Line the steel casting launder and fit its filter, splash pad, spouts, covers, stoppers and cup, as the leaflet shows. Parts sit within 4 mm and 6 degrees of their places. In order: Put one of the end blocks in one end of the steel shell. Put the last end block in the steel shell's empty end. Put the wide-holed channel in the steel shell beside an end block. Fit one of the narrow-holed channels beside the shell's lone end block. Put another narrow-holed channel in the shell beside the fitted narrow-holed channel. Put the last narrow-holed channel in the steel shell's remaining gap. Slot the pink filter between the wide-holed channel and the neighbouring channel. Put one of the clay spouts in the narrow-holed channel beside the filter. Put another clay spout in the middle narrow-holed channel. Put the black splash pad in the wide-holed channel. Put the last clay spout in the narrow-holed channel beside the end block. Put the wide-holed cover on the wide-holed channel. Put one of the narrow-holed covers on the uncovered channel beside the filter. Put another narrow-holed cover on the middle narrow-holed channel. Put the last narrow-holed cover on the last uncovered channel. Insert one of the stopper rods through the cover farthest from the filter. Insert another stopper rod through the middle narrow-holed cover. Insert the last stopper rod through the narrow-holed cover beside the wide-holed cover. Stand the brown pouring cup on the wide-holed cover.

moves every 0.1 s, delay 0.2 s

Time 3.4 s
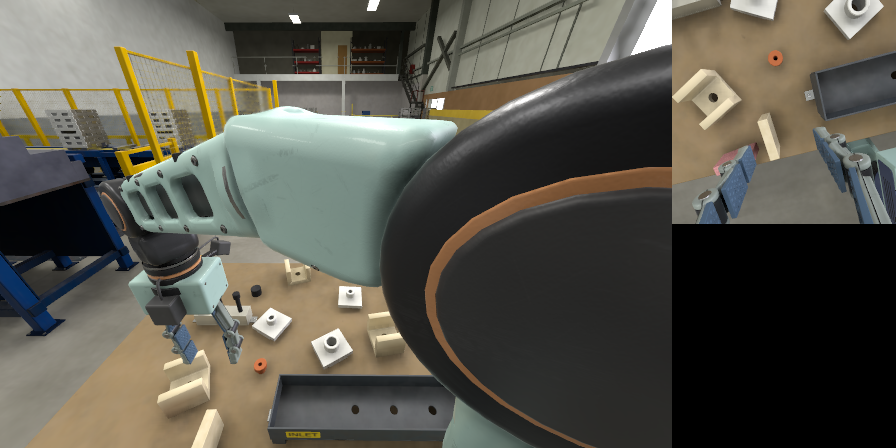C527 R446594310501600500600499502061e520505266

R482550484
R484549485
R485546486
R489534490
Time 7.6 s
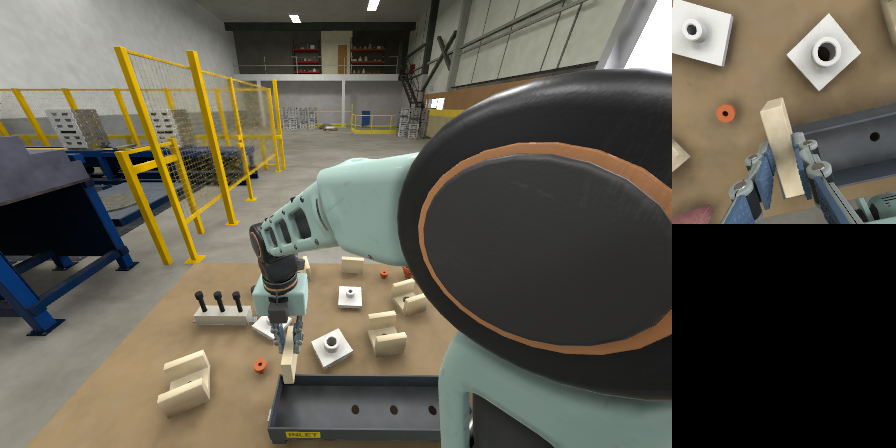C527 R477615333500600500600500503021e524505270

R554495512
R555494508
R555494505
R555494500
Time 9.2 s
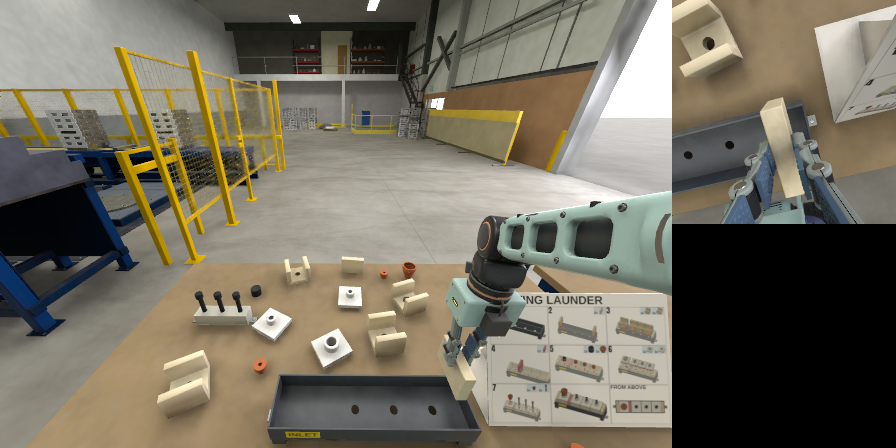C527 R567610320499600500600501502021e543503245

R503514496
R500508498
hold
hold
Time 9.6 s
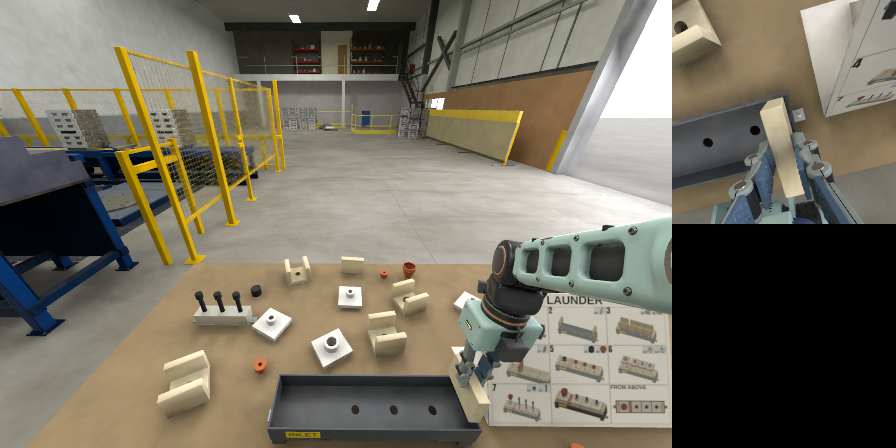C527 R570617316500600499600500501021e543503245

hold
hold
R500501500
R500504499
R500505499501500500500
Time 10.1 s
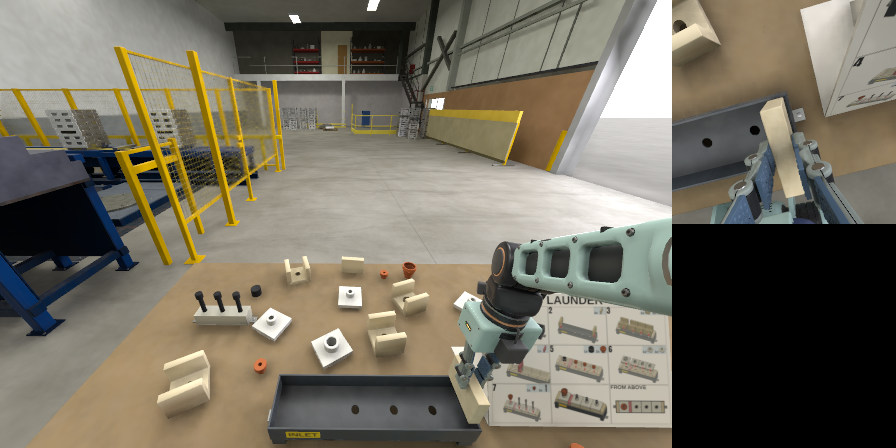C527 R570618316500600499600500501021e543503245

R500505499
R500504499
R500504500
R500504500
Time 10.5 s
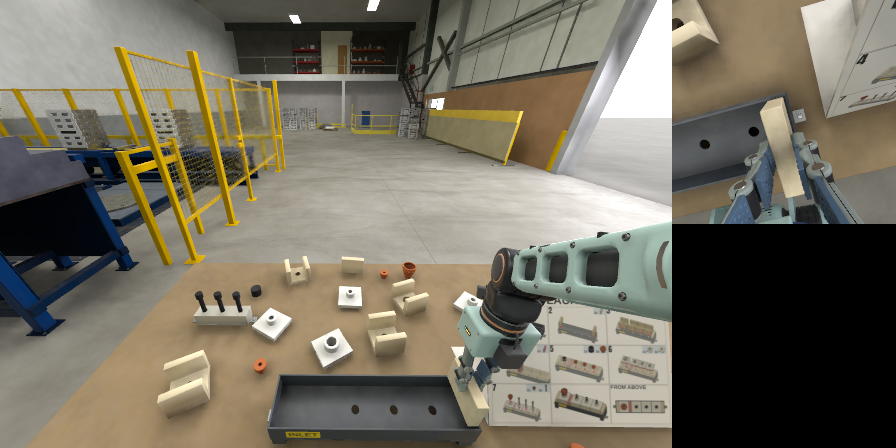C527 R570620315500600500600500501021e543503246

R500505500
R501506500
R500505500
R500504500
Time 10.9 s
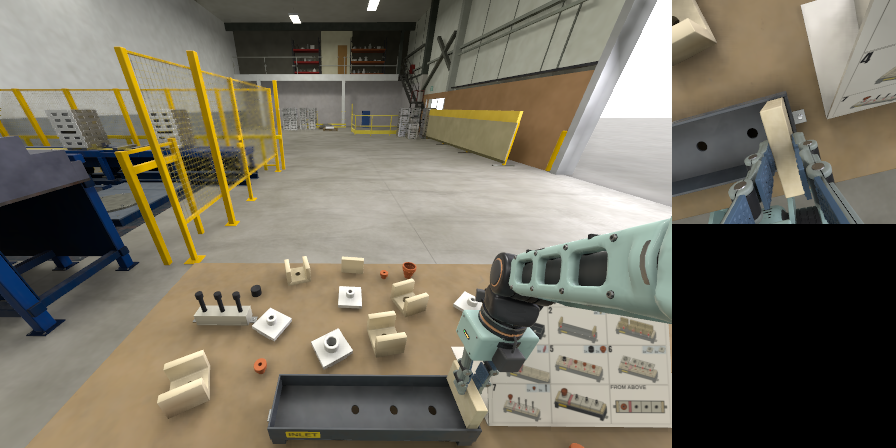C527 R570622315500600500600500501021e542503248

R500504500
R501505500
R501505500
R500505500
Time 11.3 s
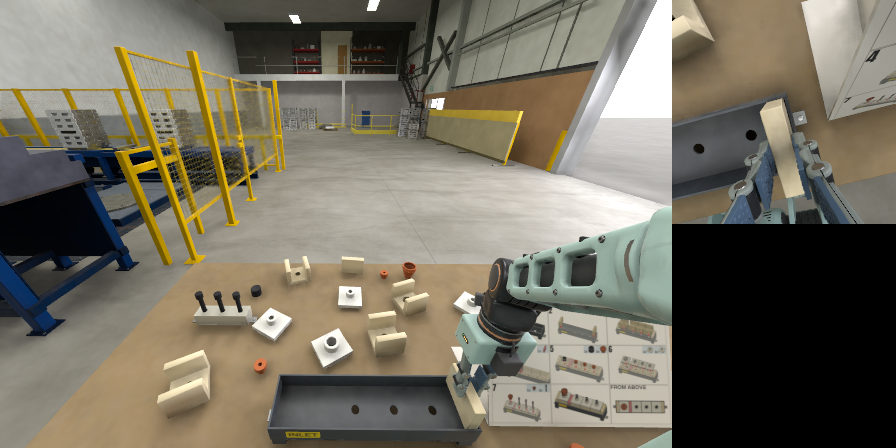C527 R570625315500600500600500501021e542503250

R500504500
R500504500
R500505500
R500505501
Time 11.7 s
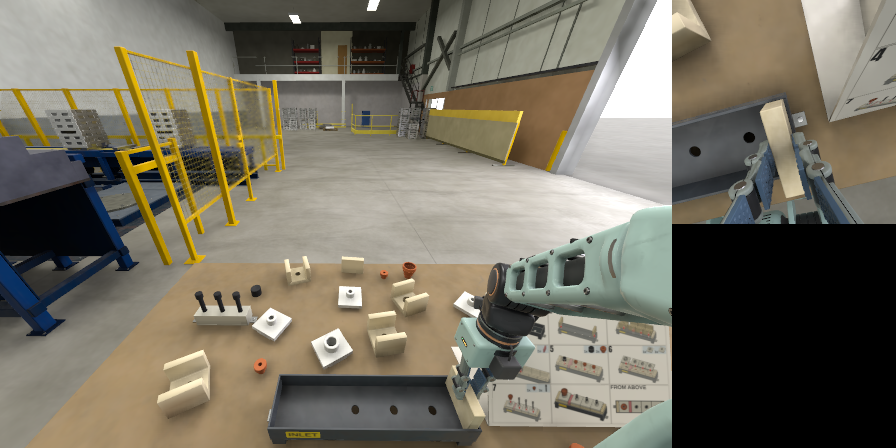C527 R571627315500600500600500501021e542503252

R500504501
R500504500
R500505500
R501505500
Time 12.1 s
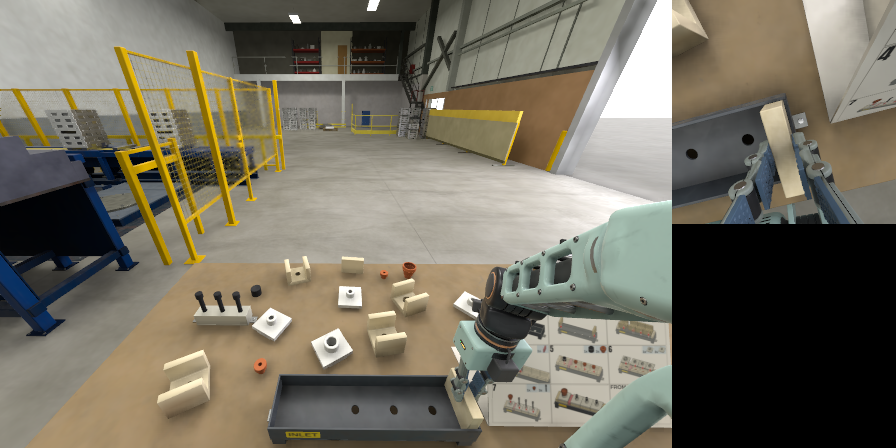C527 R571630315500600500600500501021e541503255

R501504501
R500502501
hold
hold
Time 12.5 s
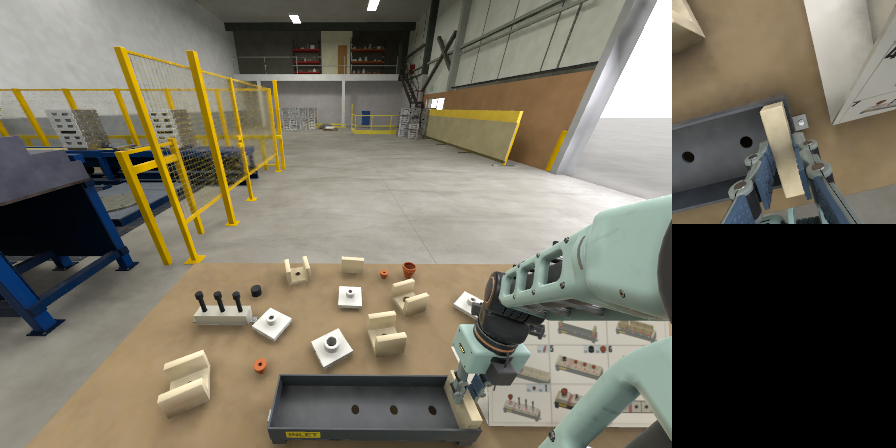C527 R571632315500600500600500501021e541503257

R500501500500500500512
hold
hold
hold
hold
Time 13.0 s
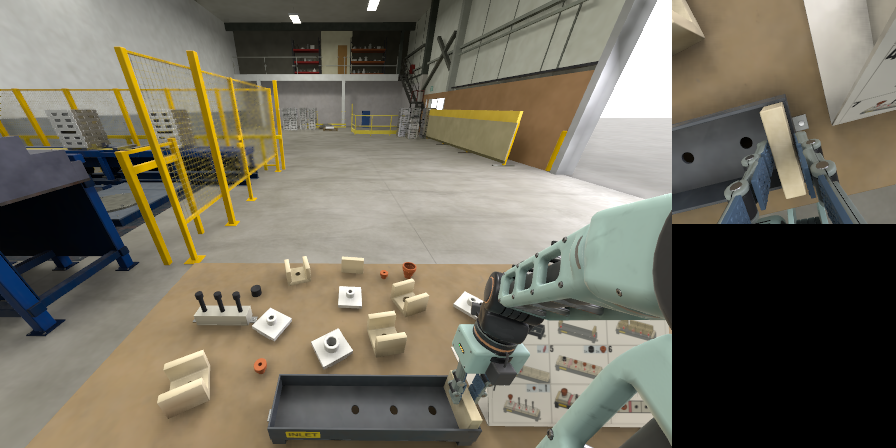C527 R571632315500600500600500501032e541503257

hold
R500488500
R499476502
R494469514500497499500
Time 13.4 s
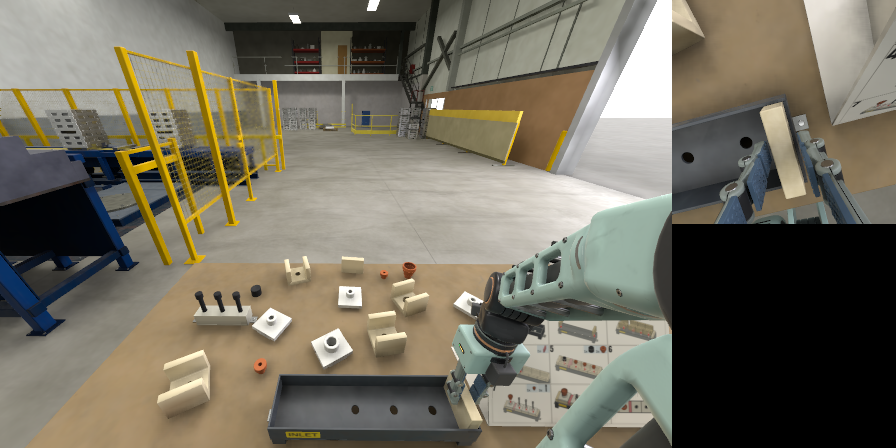C527 R571631315500600500600500501033e541503257

R488469529500494499516
R483477541500490498500
R481487548500485497500
R479495551500483497500
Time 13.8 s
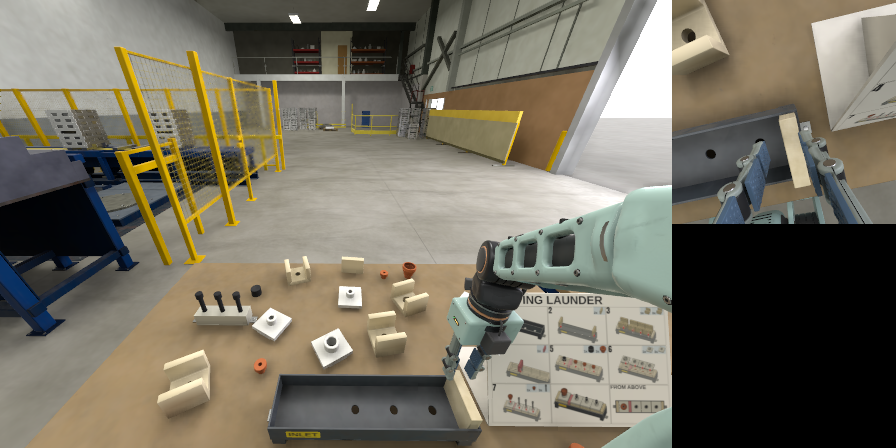C527 R568620321501600500600499505037e542503252

R479499552501482497500
R479500551502482497500
R479501551502482497500
R480501552502482497500
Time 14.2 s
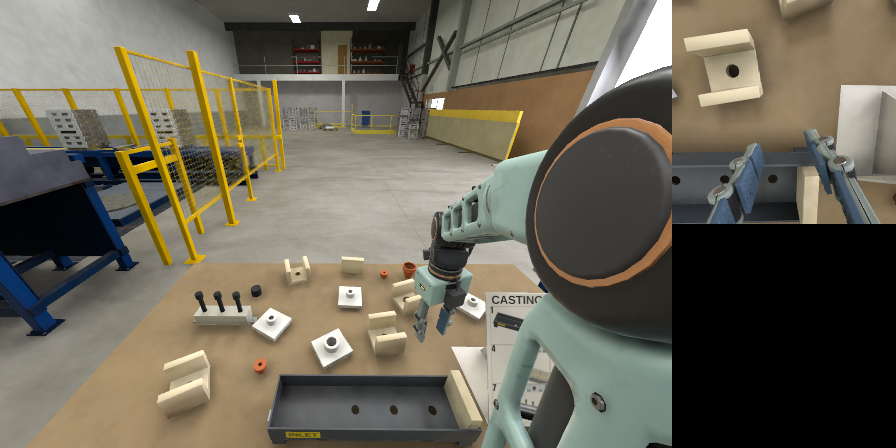C527 R558616345506600501595494532049e537503267

R480501552503482497500
R480501551503482497500
R479501551503482498500
R479501552503482498500
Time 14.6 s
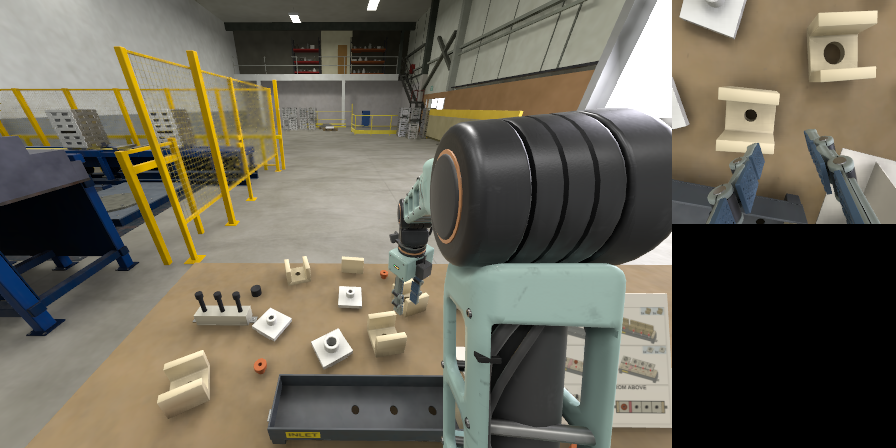C527 R549617367510599505582489556049e531507284

R480500552504482498500e489517530
R481500551504482498500
R480501552504481498500
R480501552504482498500
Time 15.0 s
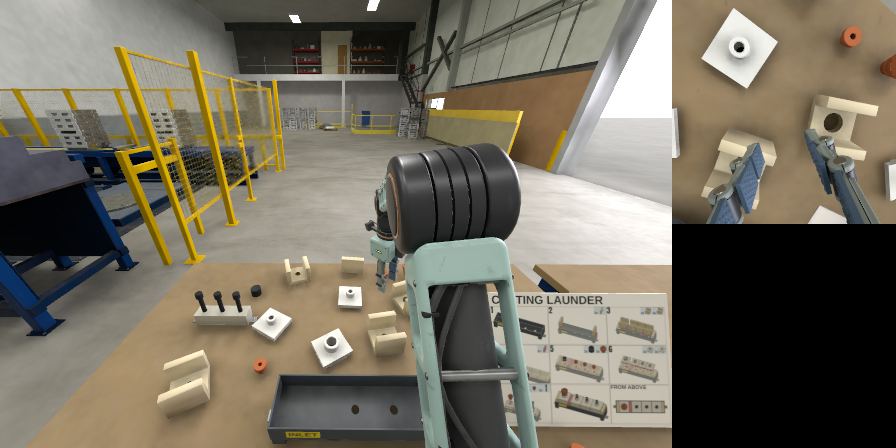C527 R540617389511599511564485575049e526514298

R480501551505482498500
R480501551505482498500
R480501552504482499500
R480503552504482499500
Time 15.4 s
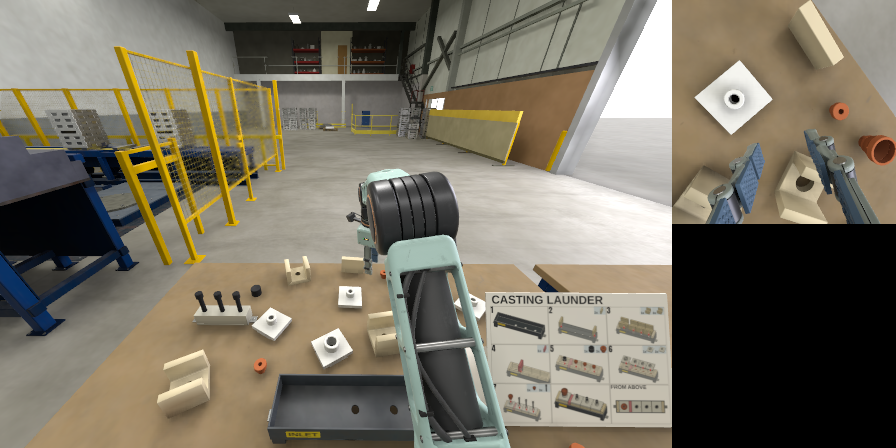C527 R530618412509598518541479589049e523524312

R480507551505483500500
R482513547504486500500
R484518543504489500500
R490520529503494500500
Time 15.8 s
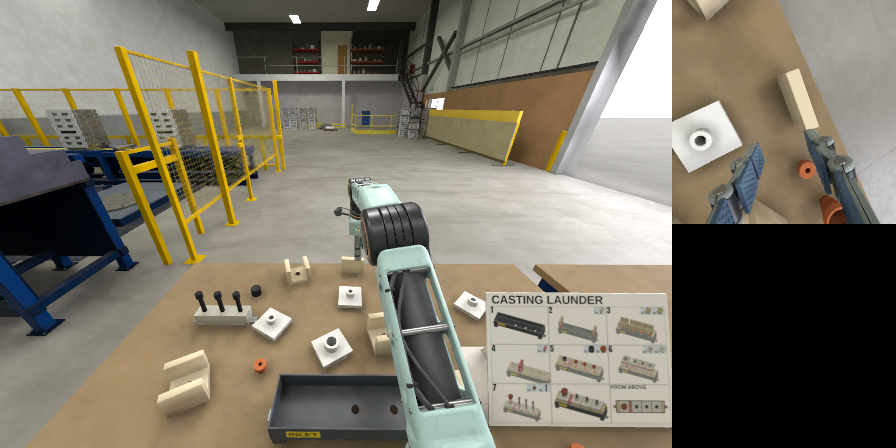C527 R521620433505597525517475595049e524540327

R496517514502498500500
R499510505
hold
hold
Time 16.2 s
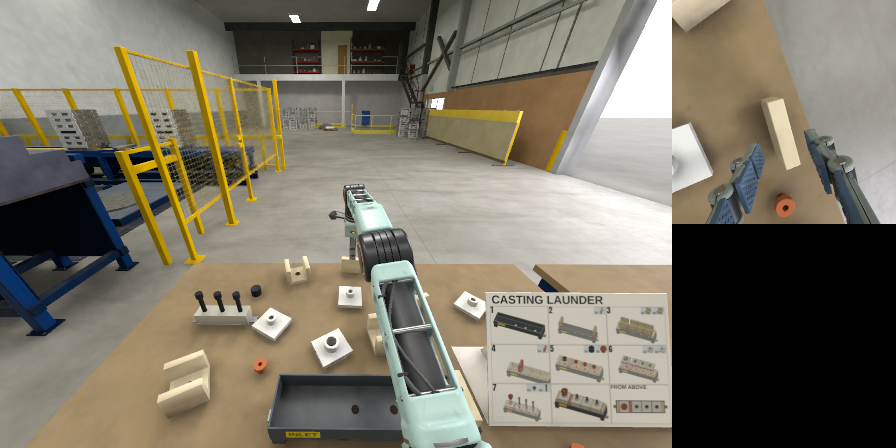C527 R517627443503596527510473596049e524557337

hold
R500508502
R500516503
R500523505
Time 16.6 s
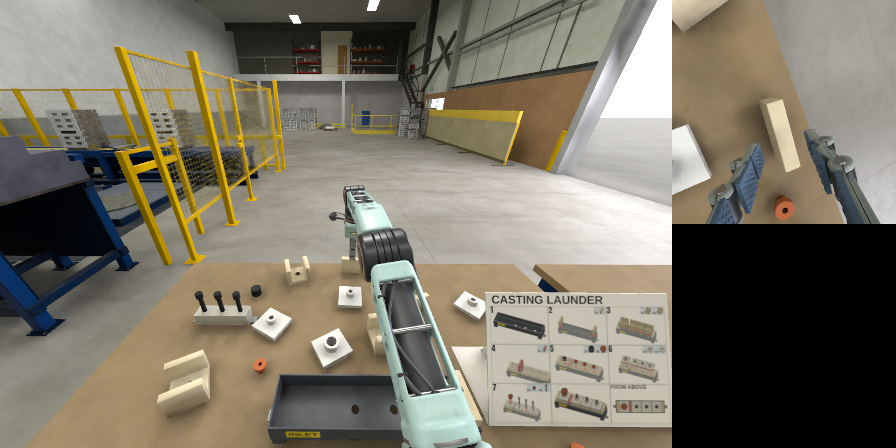C527 R517628443503596527510472596049e524557337

R500523505500501500484
R501520505
R501515504
R500507502
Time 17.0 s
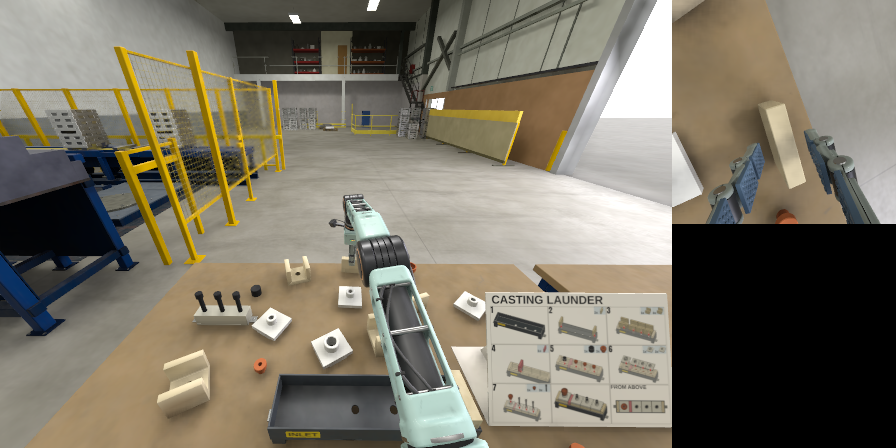C527 R517637445503596527510473596047e524562339

R500503501
hold
R500500500500500500478
hold
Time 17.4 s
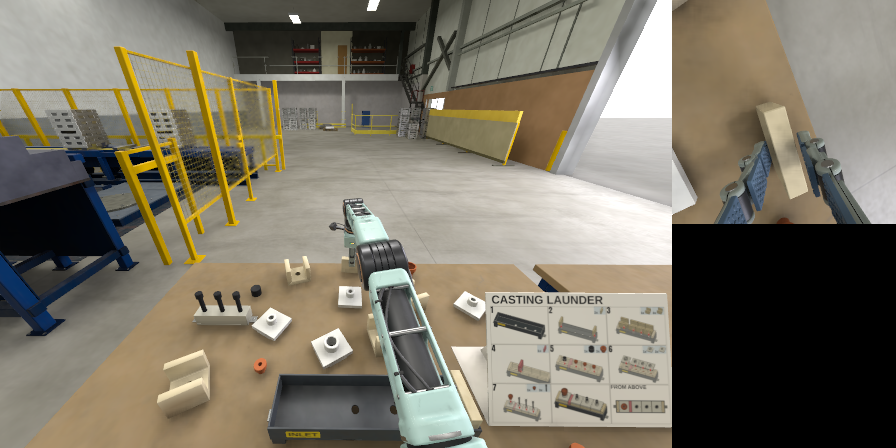C527 R517640446503596527510473596033e524565340

hold
hold
hold
hold
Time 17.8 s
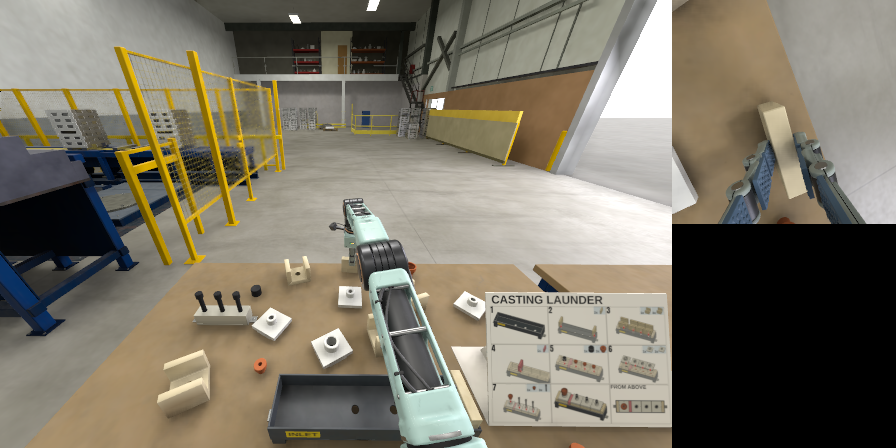C527 R517640446503596527510473596025e524565340

hold
R499489498
R497478493500501500500
R492469479500505500500
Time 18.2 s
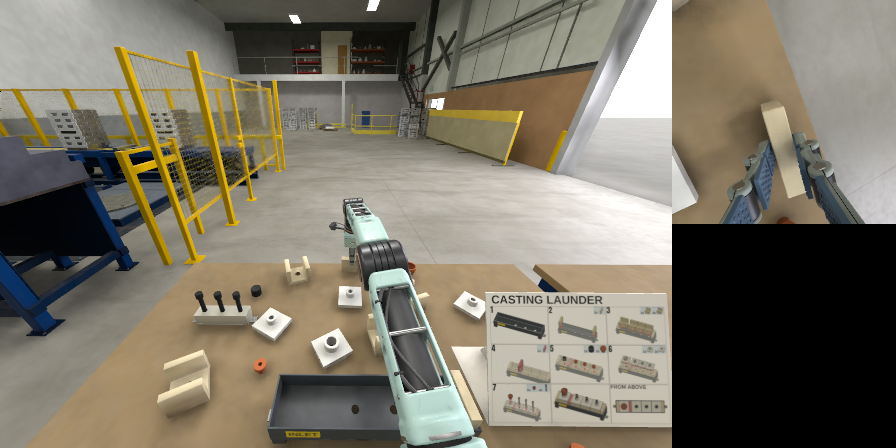C527 R517640446503596527510473596023e524565340

R487469463499510500500
R483474452498514500500e477445464
R482481449497517500500
R481486447496518500500
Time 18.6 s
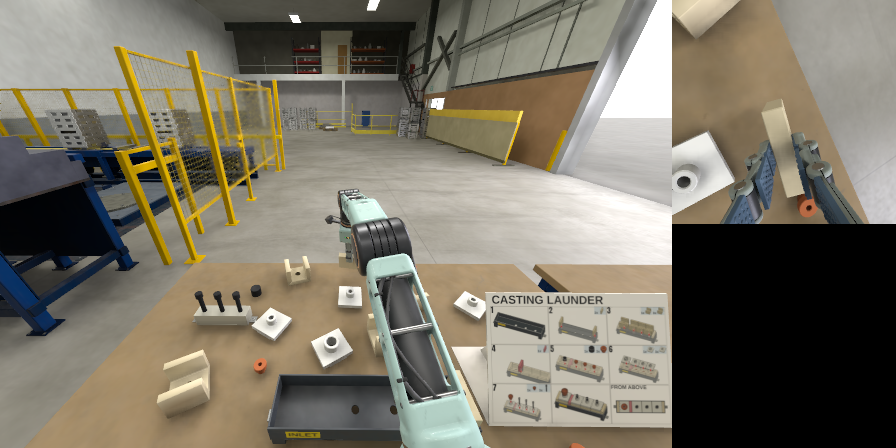C527 R514630437505596526518473595021e521549332

R482489448496518500500
R481490448496518501500
R480490447496519501500
R481490448497519501500
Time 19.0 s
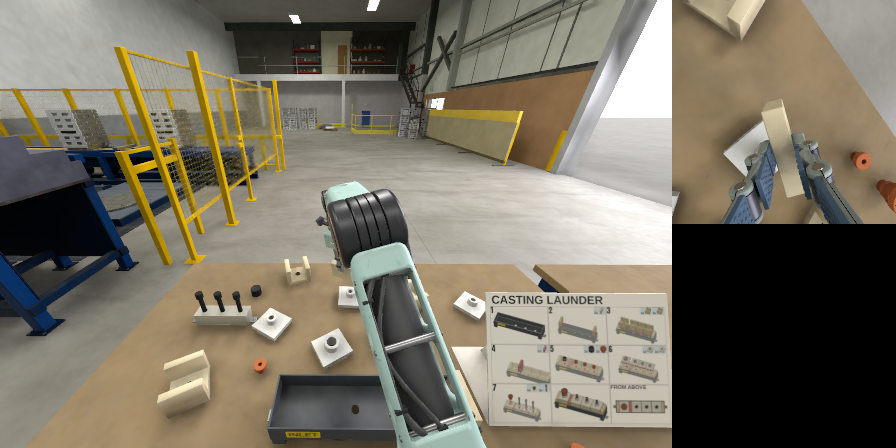C527 R506623412511597520544477587021e512532316

R481491447497518501500
R481490447496518502500
R480490447496519502500
R480491448496519502500
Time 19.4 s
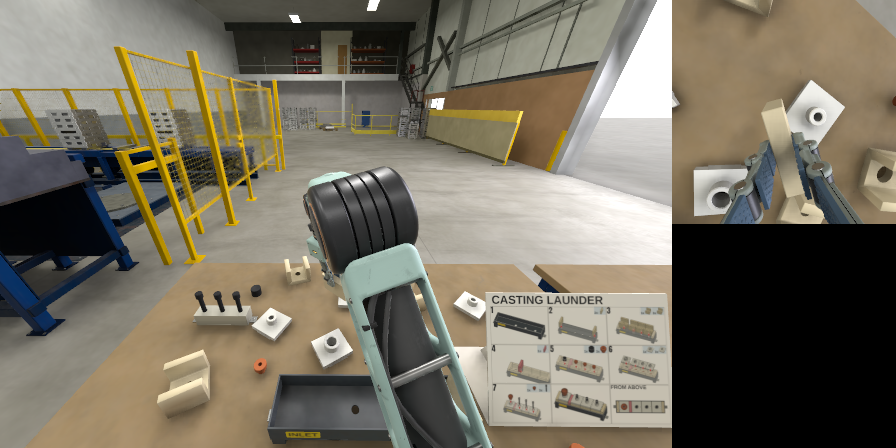C527 R498619389513598513567481572021e508521301

R480491448497518502500e499486470
R480490447497518502500
R480490447497518502500
R480490448497518502500
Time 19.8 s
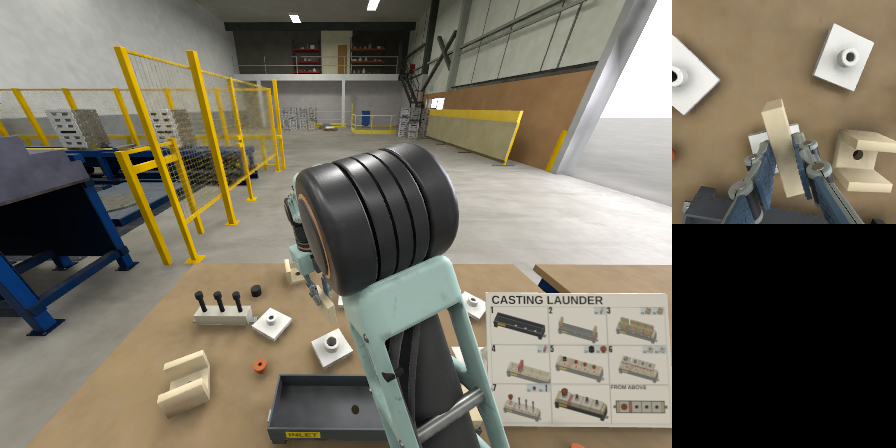C527 R490616369513599506583486555021e508513287

R480491448497518502500
R480491448497518503500
R480492448498519503500
R480495448498518503500
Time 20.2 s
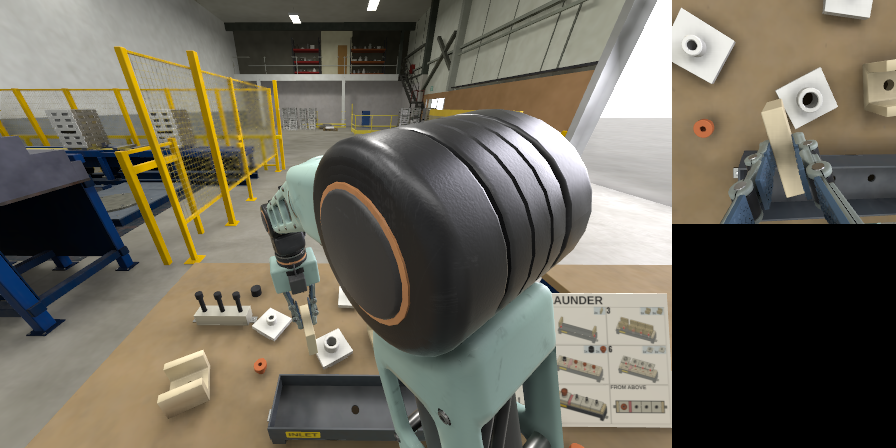C527 R481612343510599499596491528021e513508275

R480500450498515502500
R483507458498510501500
R488513469499506501500
R493515482
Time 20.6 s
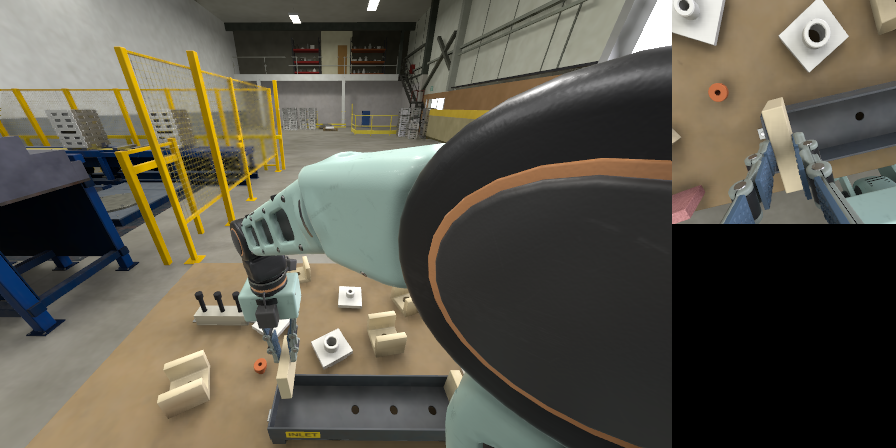C527 R473611322506600496600494504021e522504265

R497513493
R499507499
hold
R500499500
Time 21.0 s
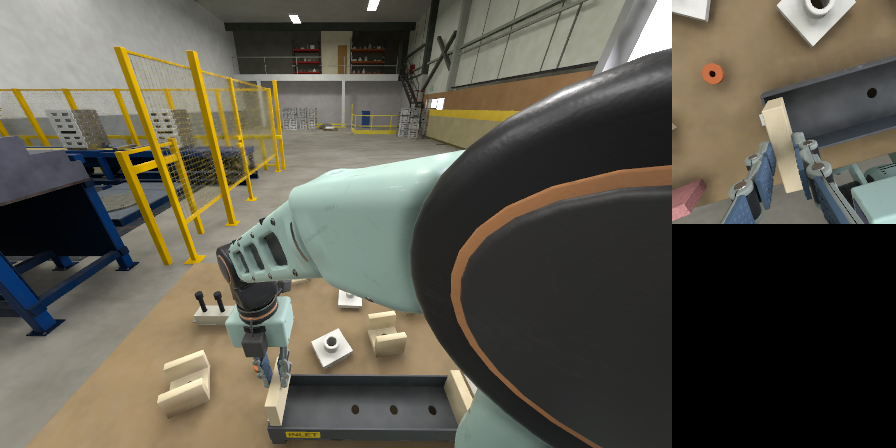C527 R471617315505600496600495500021e523504264

hold
hold
R500500501502500501500
R501501502503499503500
R501502501
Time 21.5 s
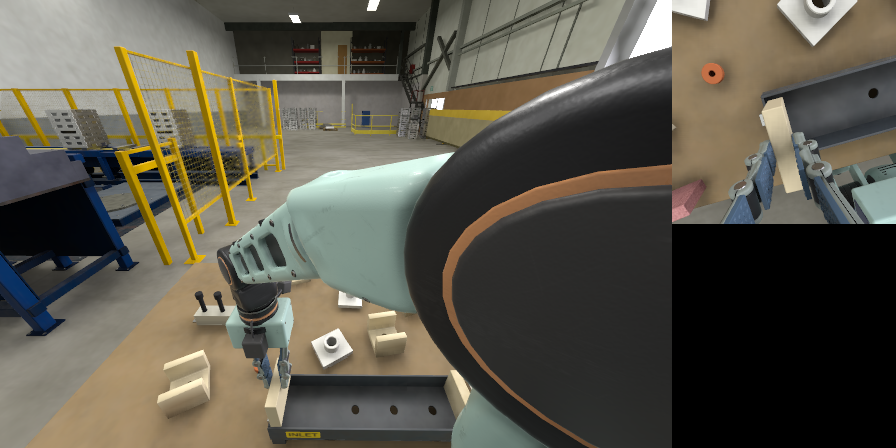C527 R471617315505600495600495500021e522504264

R501504500
R499505500
R500505500
R500504500
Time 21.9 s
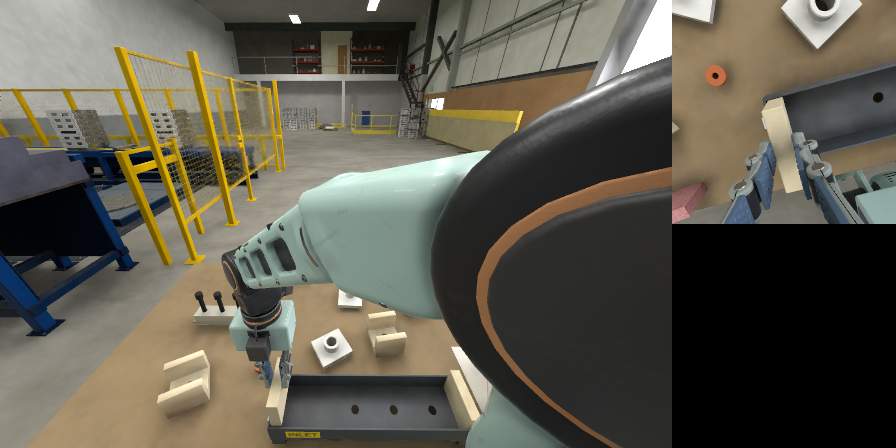C527 R471619315502600498600498501021e524504263

R500505500
R500505500
R500505500
R500504500
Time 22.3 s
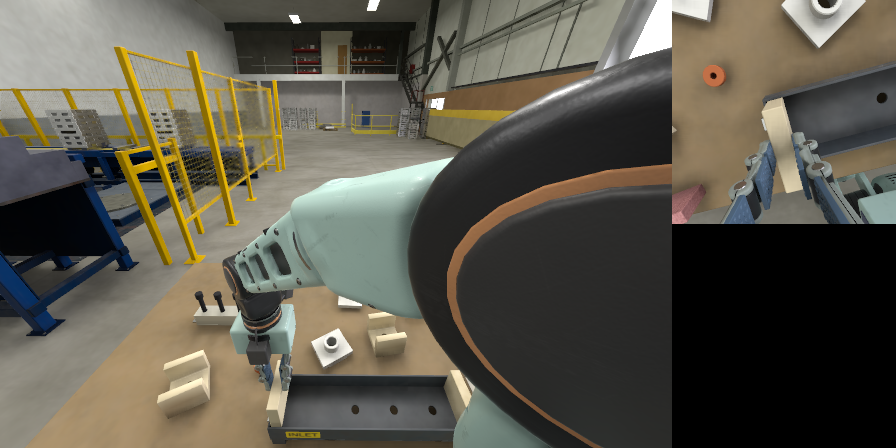C527 R471621315502600498600498501021e522504264

R500504500
R500505500
R500505500
R500504500
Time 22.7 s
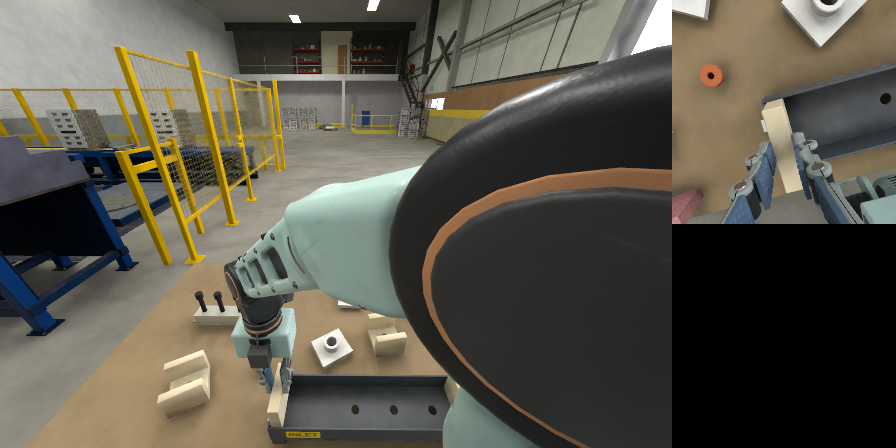C527 R471624315502600498600498501021e521504265

R500504500
R499505500
R499505500
R500505500
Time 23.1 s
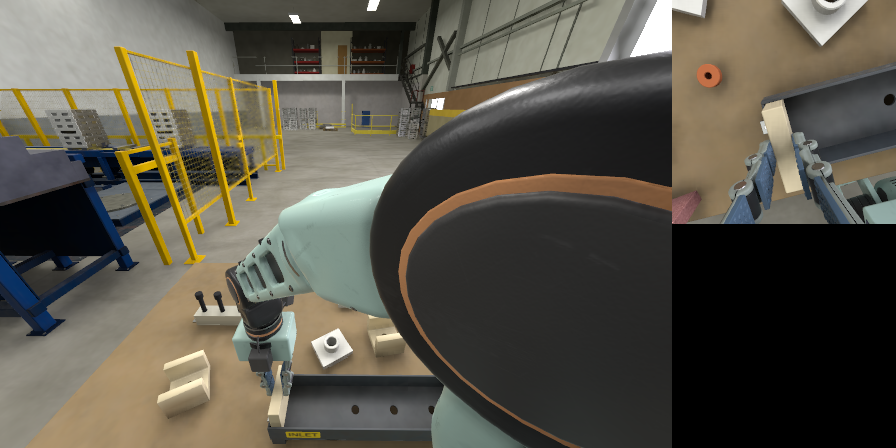C527 R471626315502600498600498501021e520505265

R500505500
R500504500
R500504500
hold
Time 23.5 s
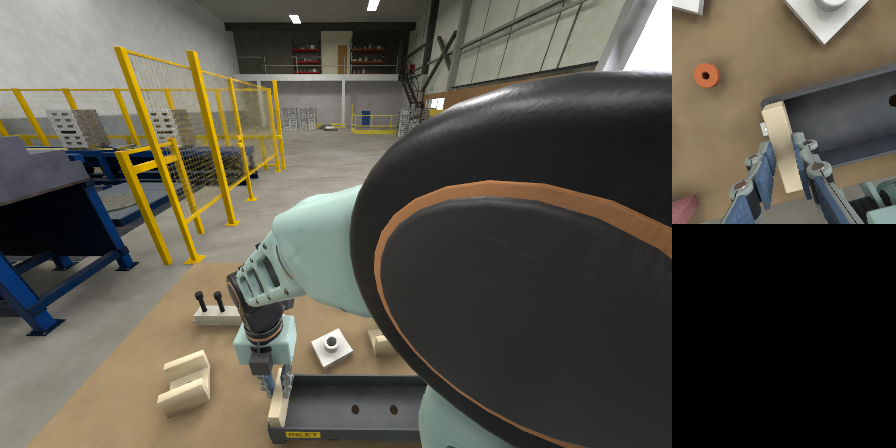C527 R471629315502600498600498501021e518505266

hold
R500499500
hold
hold
hold
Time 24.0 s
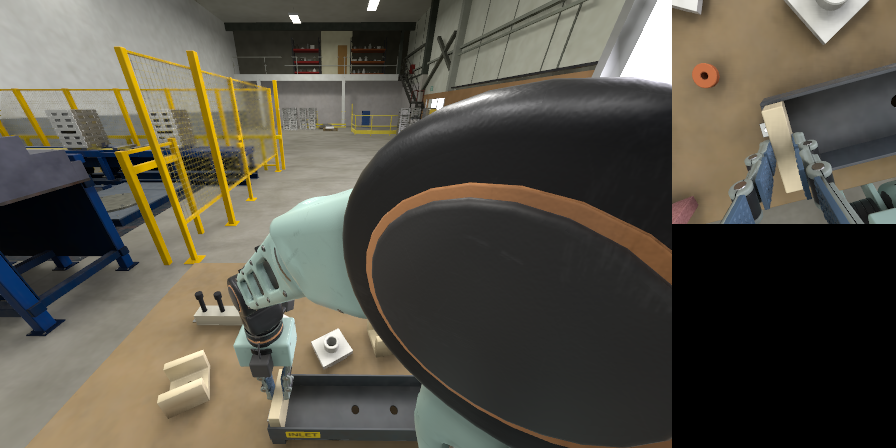C527 R471629315502600498600498501021e518505266

R500500500500500500512
hold
hold
hold
hold
